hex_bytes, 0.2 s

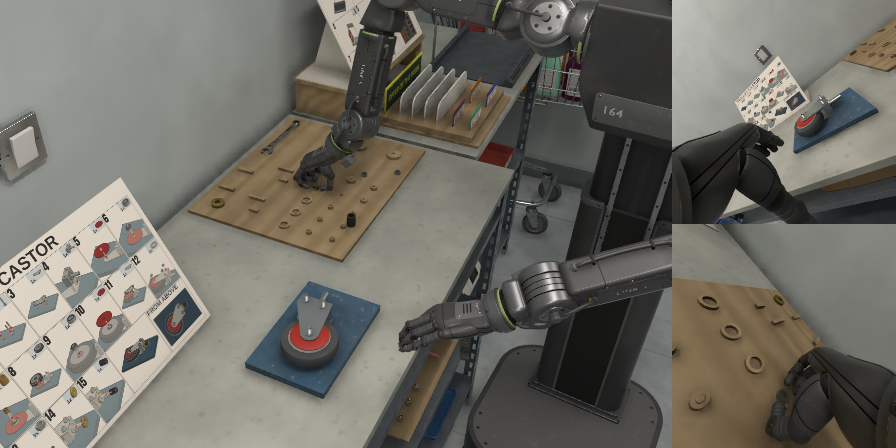R -49 931 1341, 0 100 0, -98 0 22, 12, tips 14 22 91, 14 57 92, 6 36 62, -8 34 56, -18 33 50. L 152 821 761, -29 96 3, 95 29 -11, 81, tips 13 10 103, 18 -89 104, 3 -90 105, -11 -90 102, -24 -88 86. Base. Camera 938, 0 61 79, 100 0 0

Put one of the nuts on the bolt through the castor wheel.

7F57F97FF800800800D72800800800800800800800800800800800800800800800800800800800800800000800800800800800800800800800800800800800800800800800800
